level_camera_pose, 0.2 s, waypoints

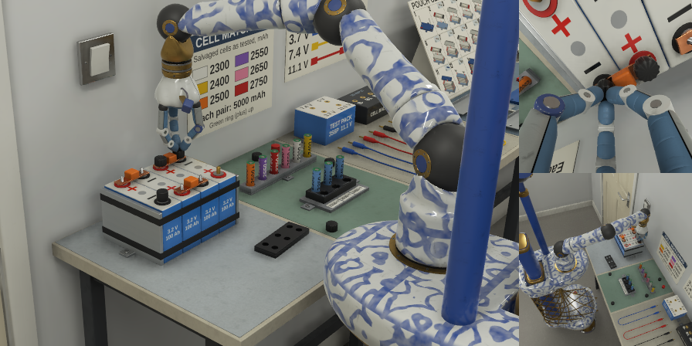R -152 700 1627, 0 100 1, -98 0 21, 5, tips 0 -11 146, 9 5 146, -9 6 146. Base. Camera 853, 1 43 91, 100 -2 0
R462675657500600501402500521005t500500500i500500500m500500500 B500500500

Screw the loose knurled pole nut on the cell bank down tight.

R462676657500600501422499563006t500503499i502503502m499499501
